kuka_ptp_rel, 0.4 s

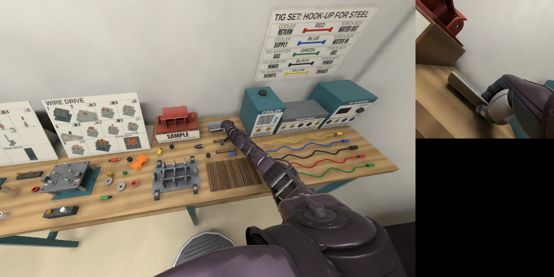R joints 30 32 -32 57 -16 -8 60, 653 -307 27, 55 -3 -83, 83 -4 56, 0, tips 13 30 103, 17 41 104, 4 42 104, -10 40 102, -24 40 91. Torso joints 781. Base. Head -19 50. Camera 125 -28 637, 61 -21 -77, -33 -94 0

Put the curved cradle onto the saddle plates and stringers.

PTP_REL {A1 -7.32, A2 2.40, A3 7.92, A4 15.82, A5 -4.87, A6 -4.41, A7 1.27}
SET_thumb({thumb_x -0.6, thumb_y -0.7, thumb_z 1.3})
SET_index({index_x -0.6, index_y -2.9, index_z -2.0})
